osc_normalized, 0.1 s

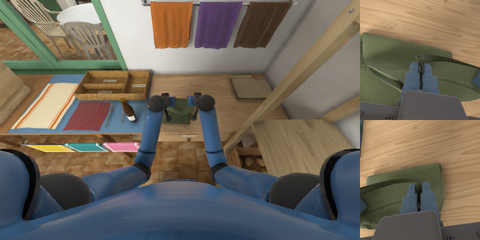R 601 -72 966, 69 19 -70, 6 -98 -20, 9. L 597 55 966, 69 -20 -70, -8 -98 20, 7. Base. Head 0 58. Camera 100 0 1539, 53 0 -85, 0 -100 0

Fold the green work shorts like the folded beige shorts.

[-0.013, 0.000, -0.023, 0.007, -0.042, -0.012, 0.83, -0.014, 0.003, -0.024, -0.004, -0.041, 0.005, 0.91, 0.000, 0.000, 0.000, 0.000, 0.000]
